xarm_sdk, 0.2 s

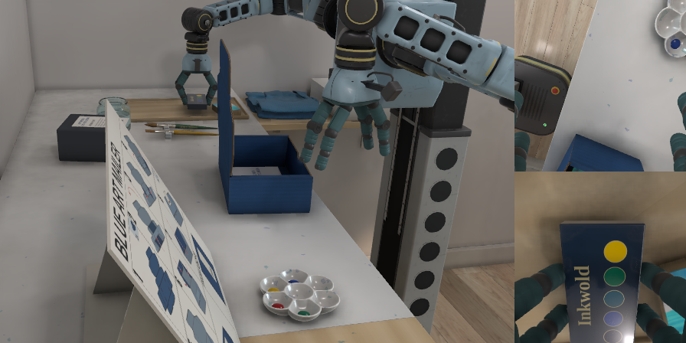R 416 -380 40, 1 1 -100, -100 10 -1, 49, tips 19 -31 130, 19 34 131, -19 34 131, -19 -31 131. L 295 439 178, -1 3 -100, 94 34 0, 112, tips 18 66 131, 19 -66 131, -19 -66 131, -19 67 131. Base. Camera 646 1229 486, -24 -89 -38, -97 24 5
right.set_servo_cartesian([415.5, -380.0, 39.9, -179.5, 0.3, -95.6])
right.set_gripper_position(372)
right.move_thumb(18.6, -31.0, 130.4)
right.move_index(18.6, 34.2, 131.0)
right.move_middle(-18.6, 34.0, 131.0)
right.move_ring(-18.6, -31.2, 130.7)
left.set_servo_cartesian([294.8, 438.6, 178.1, 179.8, -1.7, 110.1])
left.set_gripper_position(850)
left.move_thumb(18.2, 66.5, 131.5)
left.move_index(18.6, -66.1, 131.1)
left.move_middle(-18.6, -66.3, 131.3)
left.move_ring(-18.6, 66.5, 131.2)
base.move(0.0, 0.0, 0.0)

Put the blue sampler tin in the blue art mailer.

right.set_servo_cartesian([415.7, -377.1, 89.4, -179.6, 0.3, -95.6])
right.set_gripper_position(262)
right.move_thumb(18.6, -14.0, 126.4)
right.move_index(18.6, 6.4, 123.4)
right.move_middle(-18.6, 6.2, 123.5)
right.move_ring(-18.6, -5.2, 123.7)
left.set_servo_cartesian([294.6, 438.8, 178.1, 179.8, -1.7, 110.1])
left.set_gripper_position(849)
left.move_thumb(18.2, 66.4, 131.5)
left.move_index(18.6, -66.0, 131.2)
left.move_middle(-18.6, -66.2, 131.3)
left.move_ring(-18.6, 66.4, 131.2)
base.move(-0.1, 0.2, 0.0)
